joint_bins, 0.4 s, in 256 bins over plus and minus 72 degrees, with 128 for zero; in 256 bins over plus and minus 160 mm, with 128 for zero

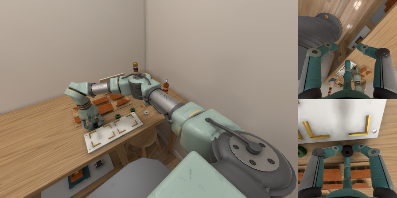R joints 82 12 -93 69 -127 100 156, 582 -51 17, 0 0 -100, 64 77 0, 30, tips 0 -23 146, 20 12 147, -20 11 147. L joints 113 63 -67 135 -107 144 85, 278 283 301, 0 0 -100, 50 87 0, 55, tips 0 36 146, 31 -18 146, -31 -17 146. Torso joints 365. Base. Head -39 42. Camera 91 -51 556, 58 -47 -67, -63 -78 0

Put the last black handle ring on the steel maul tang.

128 128 128 128 128 128 128 21 128 136 124 117 122 122 139 121 121 128 128 128 128 128 128 128 99 128 128 128 128 128 128 128 128 128 128 128 128 128 128 128
